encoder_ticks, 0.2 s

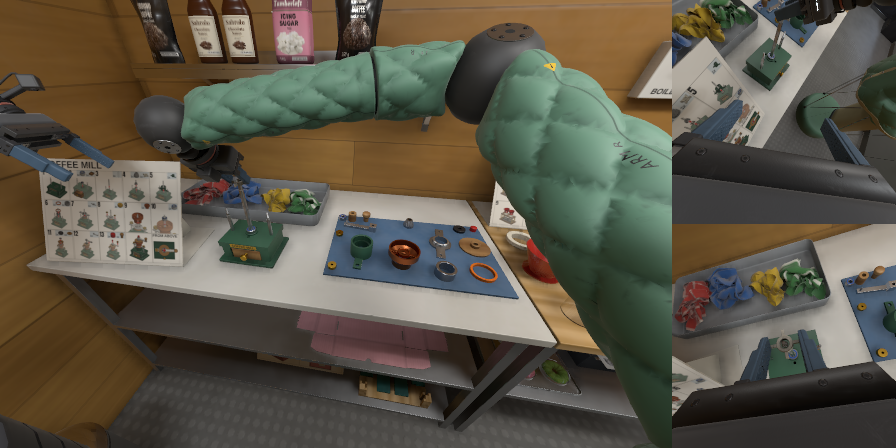R joints 114 -10 -93 96 -108 91 -75, 613 391 250, 67 2 -74, 4 -100 1, 39. L joints 91 105 -67 109 138 -92 -47, 470 635 312, 19 -67 -72, -89 -42 15, 110. Torso joints 481. Camera 144 28 487, 80 18 -58, 22 -98 1
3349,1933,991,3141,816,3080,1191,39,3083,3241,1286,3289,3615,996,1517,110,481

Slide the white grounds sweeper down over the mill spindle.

3330,1927,966,3152,796,3066,1213,28,3083,3241,1286,3289,3615,996,1516,110,481
